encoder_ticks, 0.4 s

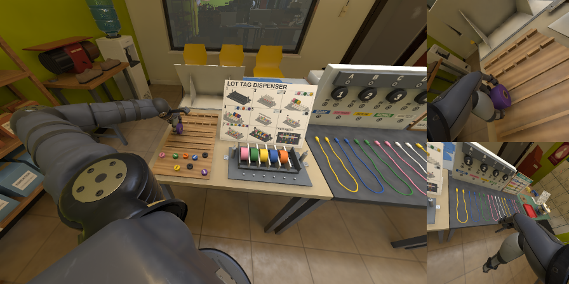R joints 109 55 -72 104 -99 96 -133, 532 -256 365, 0 0 -100, 100 0 0, 96, tips 15 -12 123, 21 106 124, 4 106 125, -13 107 122, -28 104 102. L joints 91 106 -107 107 52 -52 61, 382 621 45, 0 0 -100, -72 -69 0, 30, tips 7 -16 124, 22 -82 126, 5 -40 63, -10 -38 59, -21 -38 54. Torso joints 629. Base. Head 46 45. Camera 106 58 543, 49 50 -71, 72 -70 0
3287,2669,1232,3226,918,3137,534,96,15,-12,123,21,106,124,4,106,125,-13,107,122,-28,104,102,3082,3256,832,3266,2638,1460,2743,30,7,-16,124,22,-82,126,5,-40,63,-10,-38,59,-21,-38,54,629,0,0,2048,2571,2565

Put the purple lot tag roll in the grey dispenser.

3287,2670,1232,3227,918,3137,534,96,15,-12,123,21,106,124,4,106,125,-13,107,122,-28,104,102,3084,3263,851,3272,2651,1444,2727,17,15,-34,121,17,-67,124,6,-44,69,-10,-40,62,-21,-40,56,629,0,0,2048,2569,2565
